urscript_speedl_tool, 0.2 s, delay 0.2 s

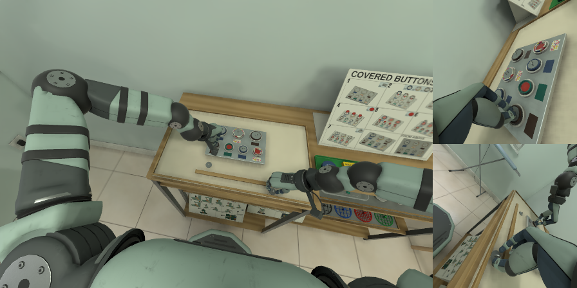R 201 596 190, 0 100 0, -92 0 39, 7, tips 12 26 105, 13 53 106, 6 37 62, -8 34 55. L -3 577 383, 2 100 0, -58 1 -81, 0, tips 13 -31 105, 14 -42 105, 6 -38 53, -8 -36 47. Base. Head 10 57. Camera 624, 0 84 54, 100 0 0

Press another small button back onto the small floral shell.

speedl(in_tool([-0.003, 0.000, 0.001, 0.00, 0.00, 0.00]), a=5) # right
rq_move(236) # right
set_thumb([0.000, 0.000, 0.000]) # right
set_index([0.000, 0.000, 0.000]) # right
set_middle([0.000, 0.000, 0.000]) # right
set_ring([0.000, 0.000, 0.000]) # right
speedl(in_tool([-0.005, -0.001, -0.031, 0.00, 0.00, 0.00]), a=5) # left
rq_move(255) # left
set_thumb([0.000, 0.000, 0.000]) # left
set_index([-0.003, -0.008, 0.001]) # left
set_middle([0.000, 0.000, 0.000]) # left
set_ring([0.000, 0.000, 0.000]) # left
set_base([0.000, 0.000, 0.00])
set_head([0.00, 0.00])
